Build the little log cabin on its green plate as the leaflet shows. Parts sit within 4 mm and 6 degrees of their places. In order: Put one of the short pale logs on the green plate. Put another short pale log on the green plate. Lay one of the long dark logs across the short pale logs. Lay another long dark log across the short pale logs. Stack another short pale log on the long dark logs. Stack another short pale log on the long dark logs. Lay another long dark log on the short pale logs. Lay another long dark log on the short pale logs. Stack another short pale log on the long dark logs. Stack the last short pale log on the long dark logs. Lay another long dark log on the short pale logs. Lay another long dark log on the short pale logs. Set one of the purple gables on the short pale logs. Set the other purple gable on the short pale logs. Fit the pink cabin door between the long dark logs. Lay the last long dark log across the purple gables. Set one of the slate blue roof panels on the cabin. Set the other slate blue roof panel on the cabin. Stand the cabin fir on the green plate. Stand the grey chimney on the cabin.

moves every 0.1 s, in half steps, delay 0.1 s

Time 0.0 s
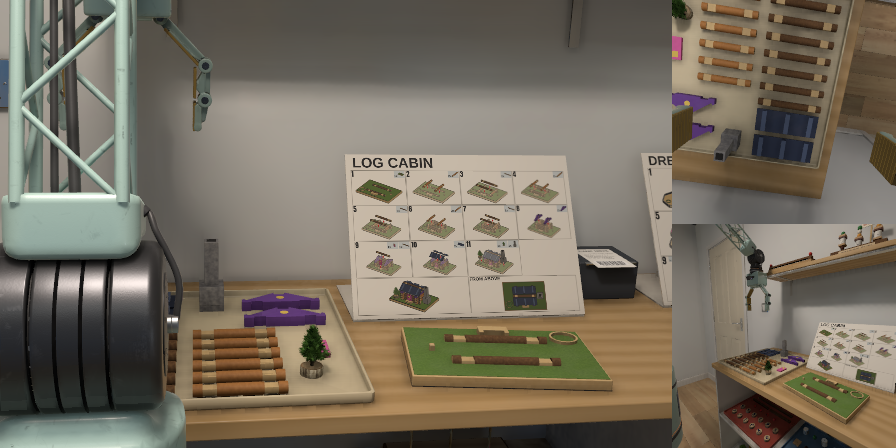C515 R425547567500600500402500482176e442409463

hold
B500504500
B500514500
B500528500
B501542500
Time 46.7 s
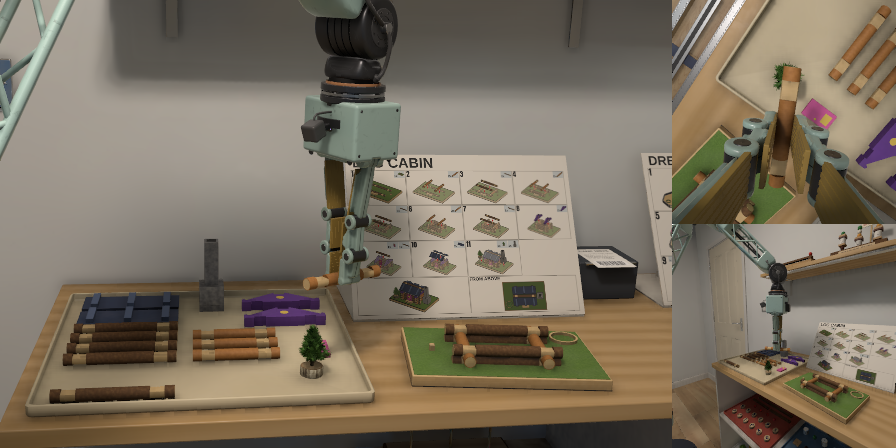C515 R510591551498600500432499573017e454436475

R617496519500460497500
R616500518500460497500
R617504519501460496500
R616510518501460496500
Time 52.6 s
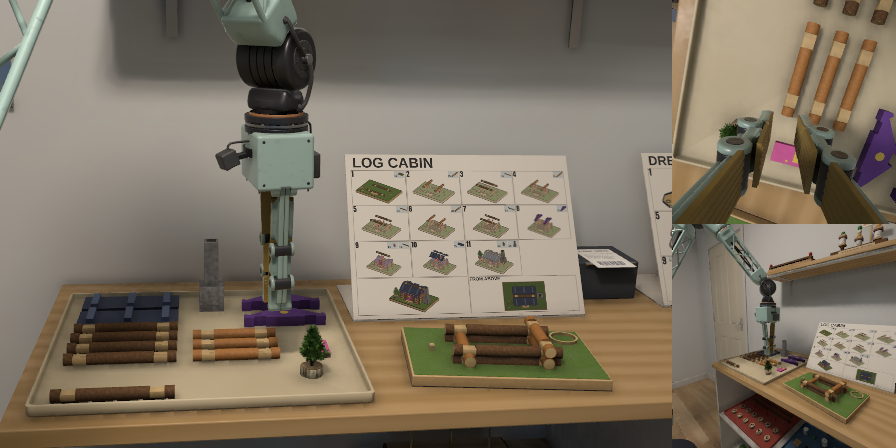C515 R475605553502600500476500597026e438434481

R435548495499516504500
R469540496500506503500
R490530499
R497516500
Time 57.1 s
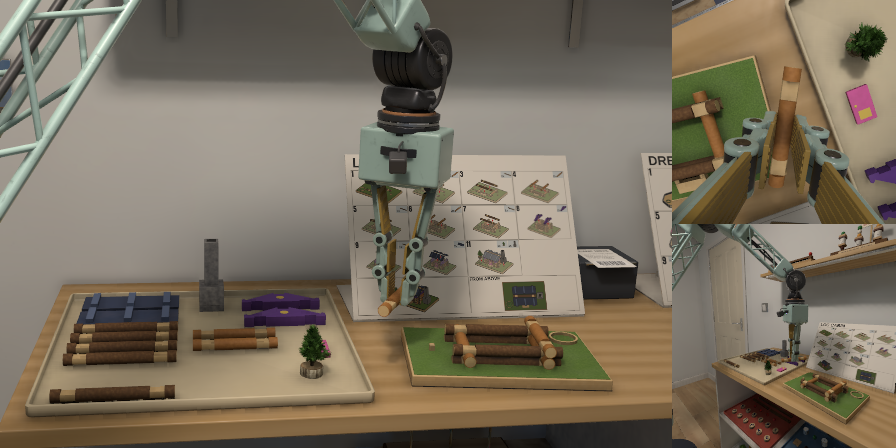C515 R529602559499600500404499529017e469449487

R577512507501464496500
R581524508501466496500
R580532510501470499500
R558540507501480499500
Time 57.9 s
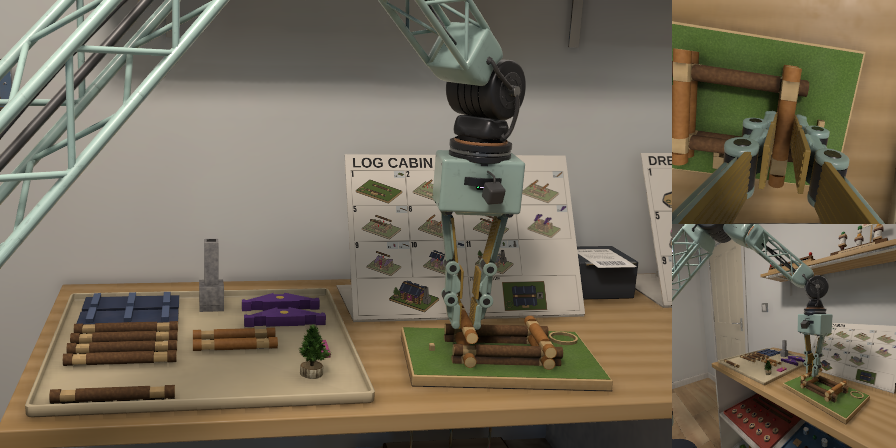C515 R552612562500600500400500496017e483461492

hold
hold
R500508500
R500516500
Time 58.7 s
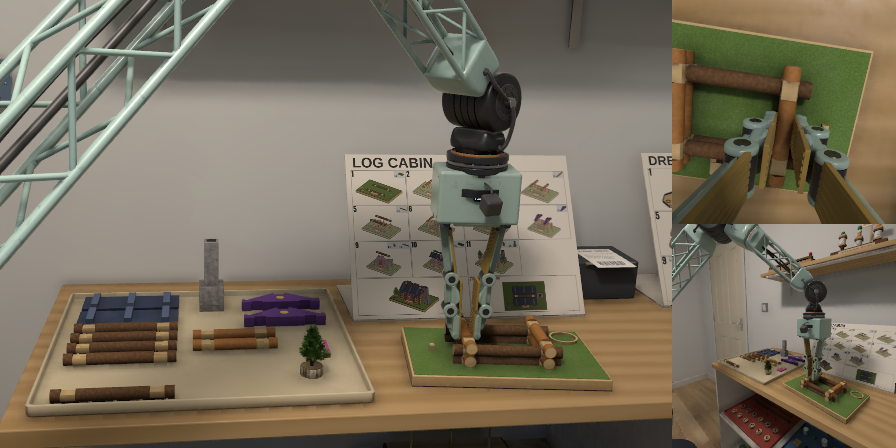C515 R552616562500600500400500497017e484463493

hold
hold
R500502500500500500510
R500502500500500500509
hold
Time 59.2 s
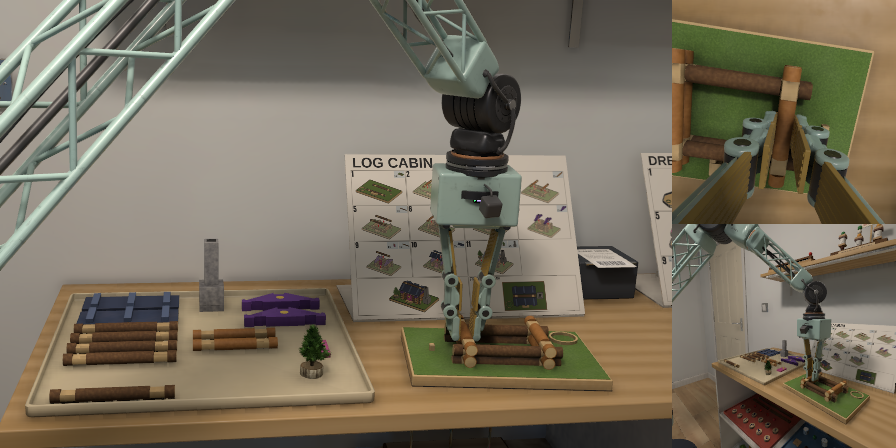C515 R552617562500600500400500496022e485463493

hold
hold
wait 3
R500480500
R494460497
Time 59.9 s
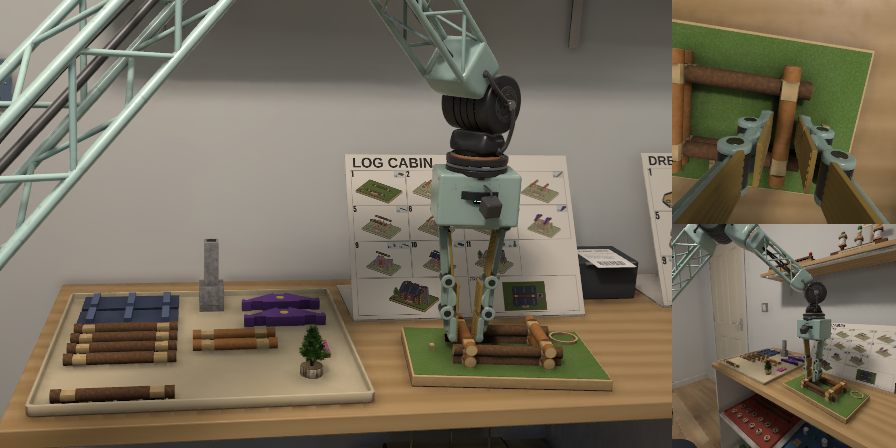C515 R552617562500600500400500496026e484462492

R467444495500504500500
R434448492500510500500
R405460490499520499500
R390476487499530501500
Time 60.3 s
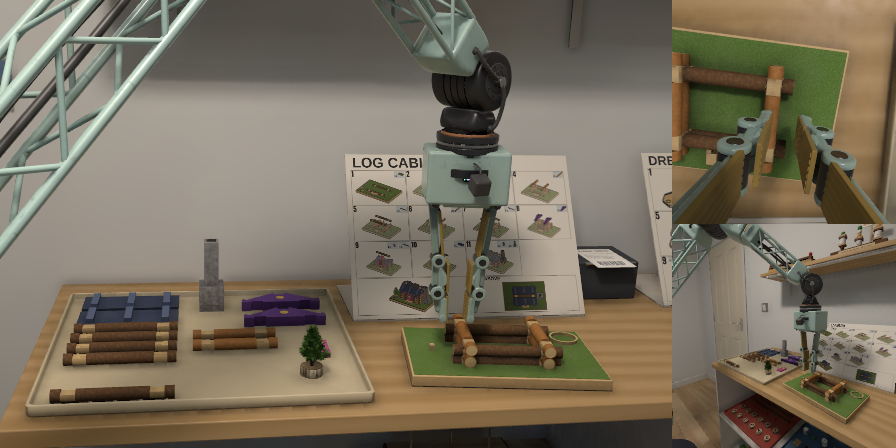C515 R543606560501600501400501501026e474453488

R386488486499536501500
R387492485497540503500
R386494486499540504500
R389496486499540504500
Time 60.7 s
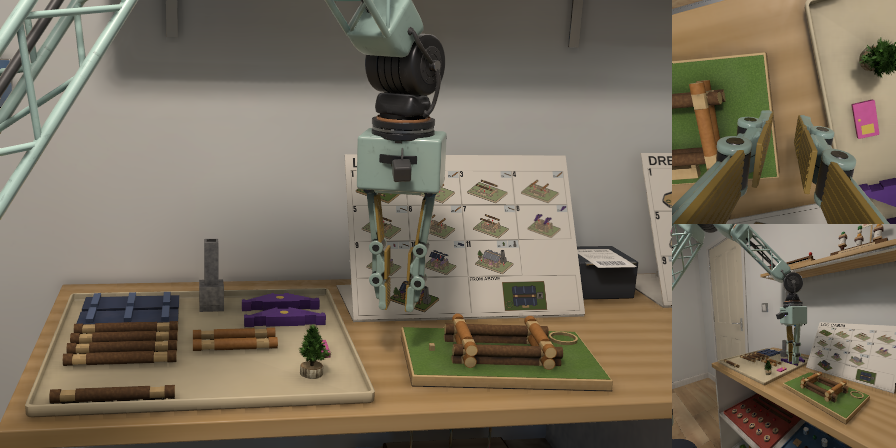C515 R519603557502600501404502528026e460443484

R387496485499540504500
R387498488499540504500
R387500488499540504500
R387500488499540504500
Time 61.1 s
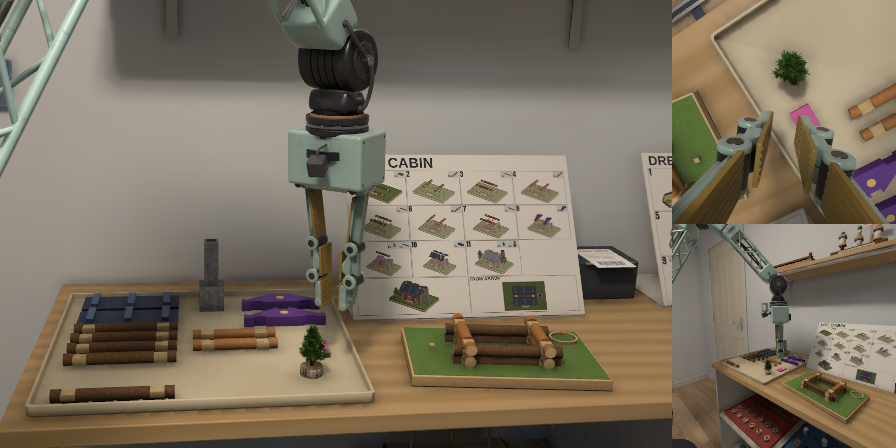C515 R496603555502600501416501554026e447437481

R389502486499540504500
R387504485500542506500
R389504486500542506500
R387504488499540504500
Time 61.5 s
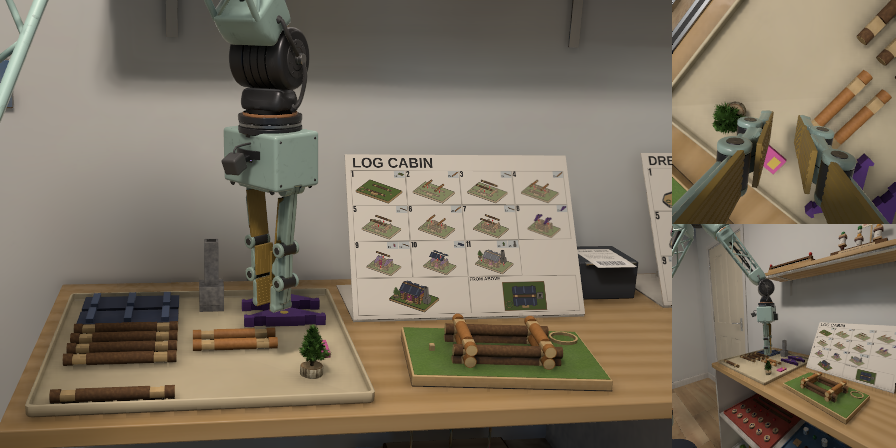C515 R472603551502600501436501577026e434432478

R387506488499540504500
R387508488500540506500
R389510486500540506500
R386514486500538506500
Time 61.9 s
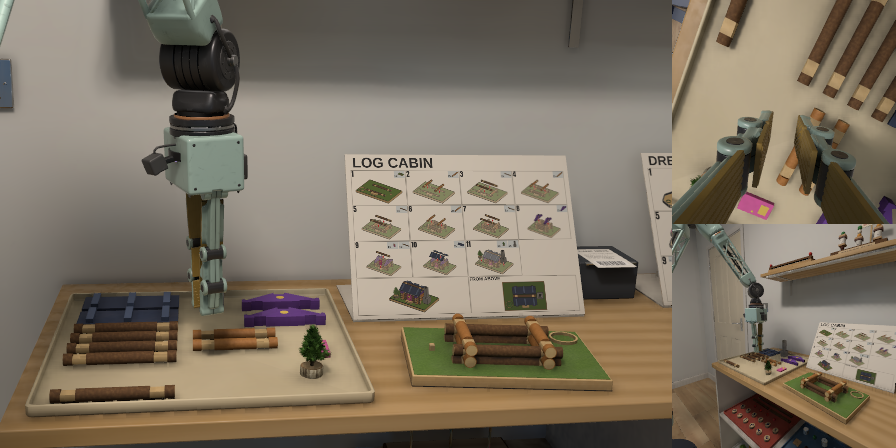C515 R449605549502600501460500592026e423429476

R387522488499534504500
R395528489499526504500
R426536493500514506500
R459534495500506506500
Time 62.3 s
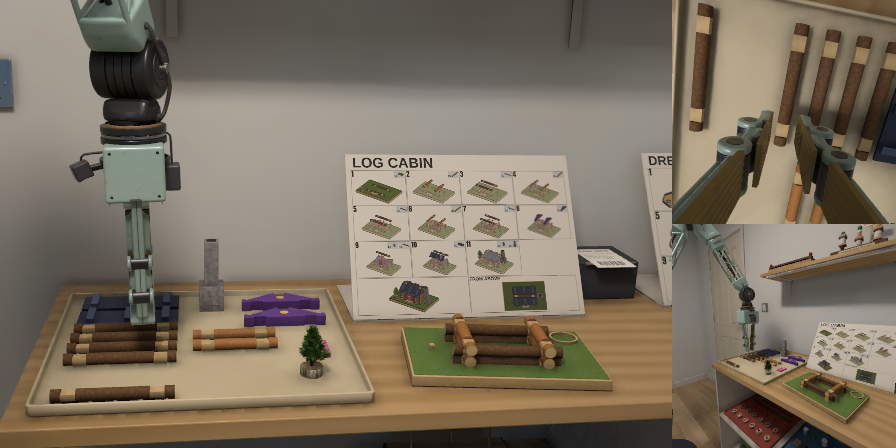C515 R427609546503600500482500598026e413429479

R484526499
R492516500
R497508500
hold
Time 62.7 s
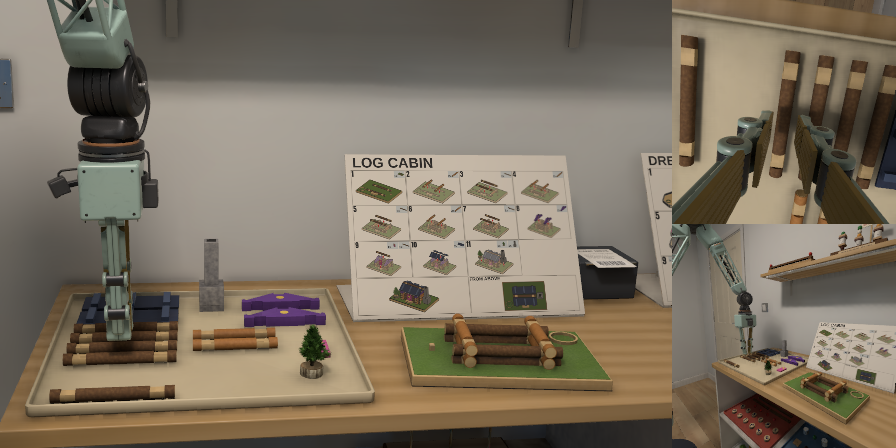C515 R423614545501600500483500599026e413430482

hold
hold
R500520500
R501540499
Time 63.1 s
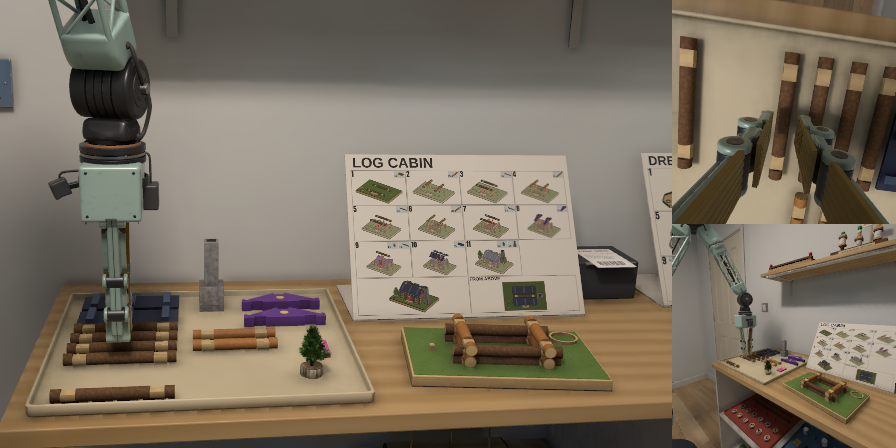C515 R423614546500600500483500599026e414431483

R501552499
R500542497
R499524501
R500508500
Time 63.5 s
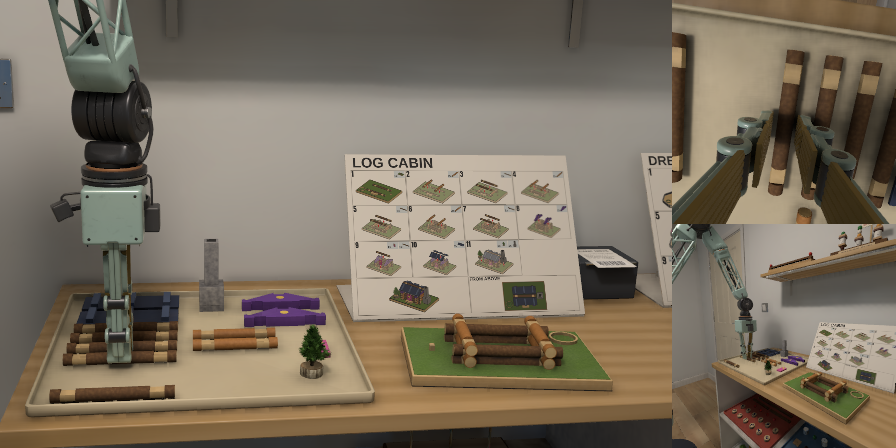C515 R424624545500600500483500599026e415435490

R500500500
R500500500500500500484
hold
hold
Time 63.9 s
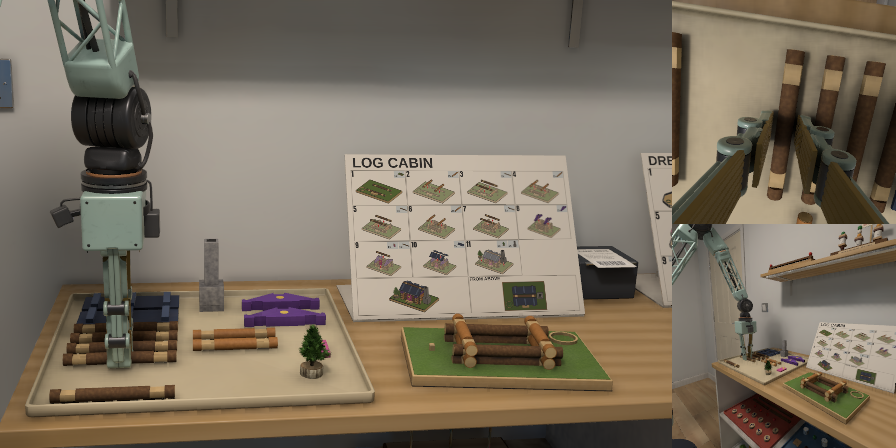C515 R423624545500600500483500599026e415435491

hold
hold
hold
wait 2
R500480500
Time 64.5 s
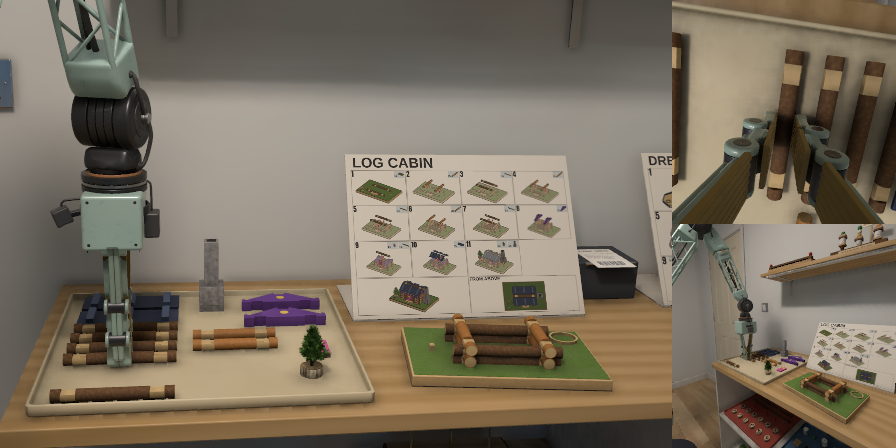C515 R423624545500600500483500599017e415435491

R504460501
R527436500
R554428503499502501500
R582434501
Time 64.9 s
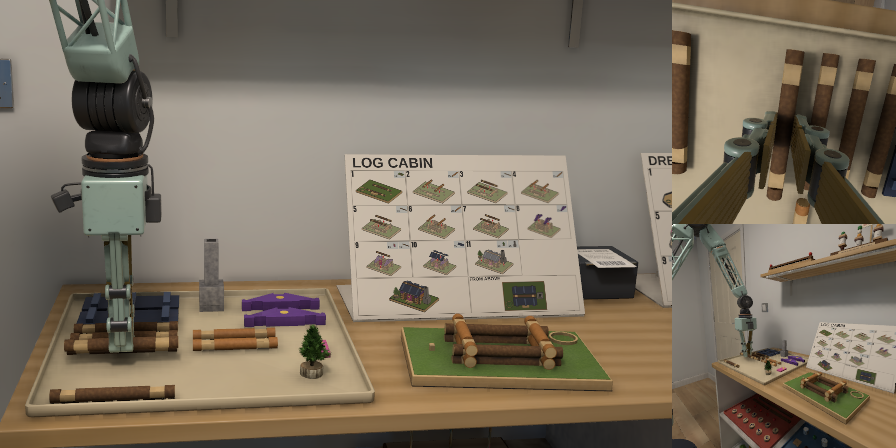C515 R427615546500600500483500599017e416430481

R602454506500504500500
R614470505
R616476505498504496500
R619482505500504494500
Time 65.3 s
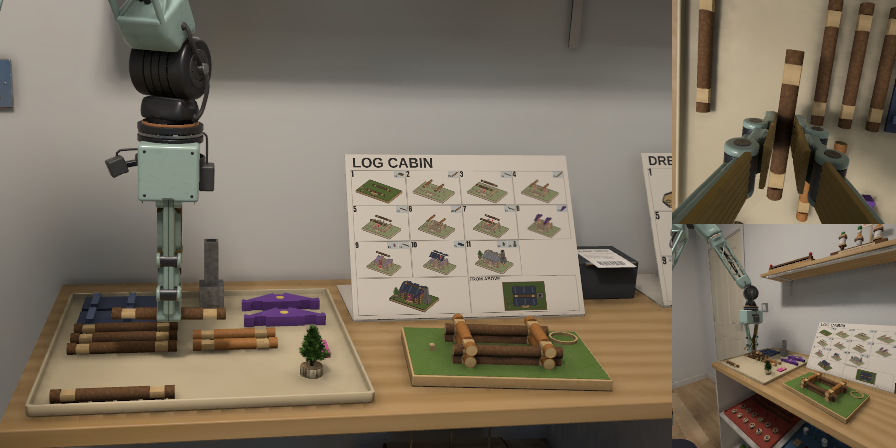C515 R448605547497600501485499599017e427429475

R621486503500504494500
R619488502498504496500
R619492505498504496500
R621496506500504494500
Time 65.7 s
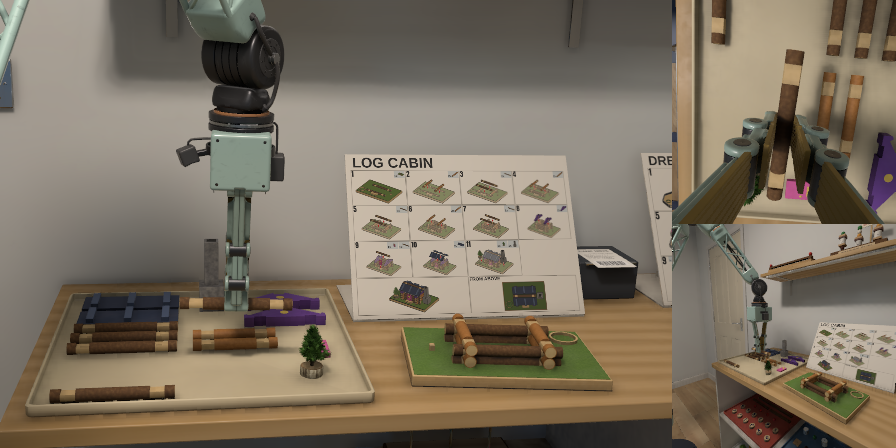C515 R472602547497600500488499599017e439432476

R622496505500504494500
R621498503500504494500
R619498505
R619500505500504494500
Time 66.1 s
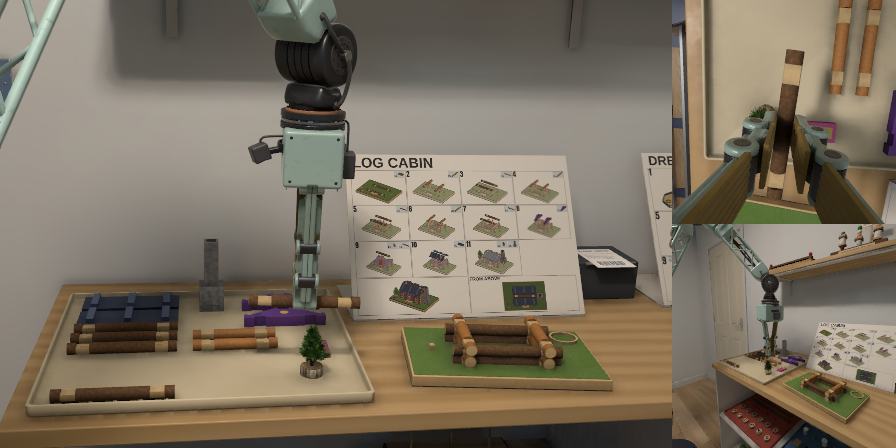C515 R497601548498600500491500600017e451436477

R621500506501504496500
R621504506501504496500
R622504505501504496500
R619508505500504494500
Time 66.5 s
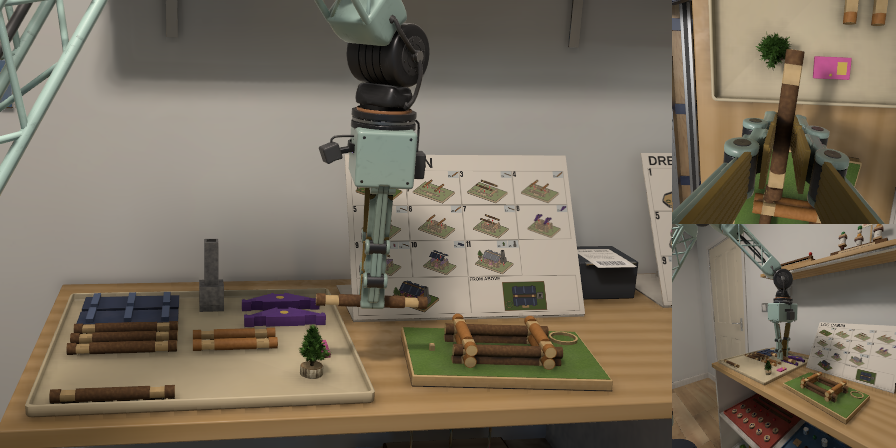C515 R521600549498600500493500600017e465443480

R621508503500504494500
R621512506501504496500
R619516505
R618524504501502496500
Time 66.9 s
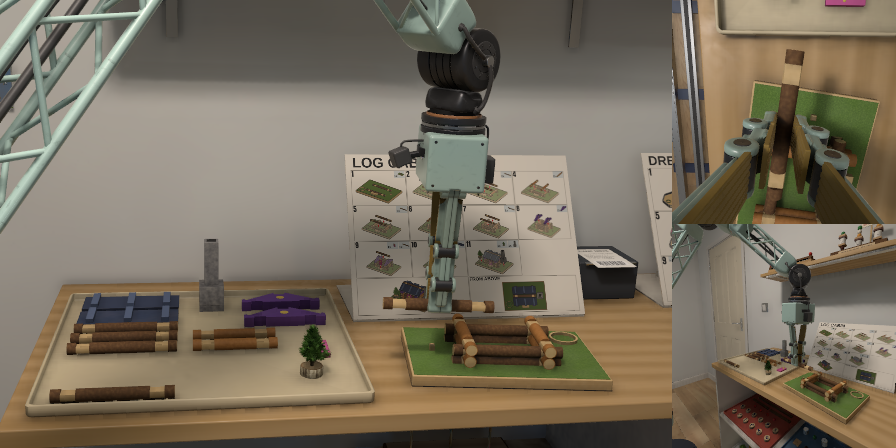C515 R546602551498600500496500600017e479452482

R609530504501502496500
R580534504501502496500
R544536502
R517528502
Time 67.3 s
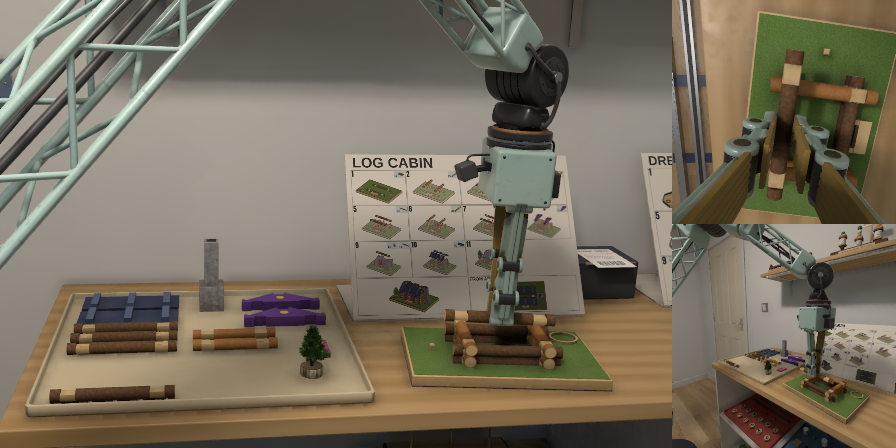C515 R565607551497600500498500600017e491462485

R507518501
hold
hold
hold
